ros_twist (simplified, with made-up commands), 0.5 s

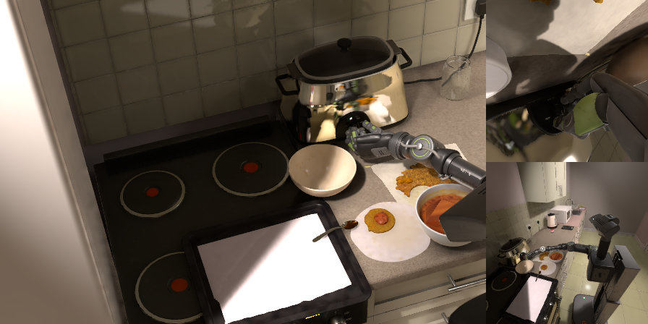R 786 -146 57, 99 -13 3, 12 87 -48, 21, tips 17 31 114, 25 71 114, 5 66 114, -12 48 56, -26 46 51. Camera -520 626 1375, 69 -24 -68, -40 -92 -7

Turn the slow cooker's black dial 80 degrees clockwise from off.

twist: {linear: {x: -0.039, y: 0.021, z: 0.107}, angular: {x: -0.10, y: 0.43, z: 0.04}}
gripper: {position: 0.025}
thumb: {thumb_x: 0.000, thumb_y: 0.000, thumb_z: 0.000}
index: {index_x: 0.000, index_y: -0.004, index_z: 0.001}
middle: {middle_x: 0.001, middle_y: -0.002, middle_z: 0.002}
ring: {ring_x: 0.000, ring_y: -0.004, ring_z: 0.009}
little: {little_x: -0.001, little_y: -0.003, little_z: 0.011}
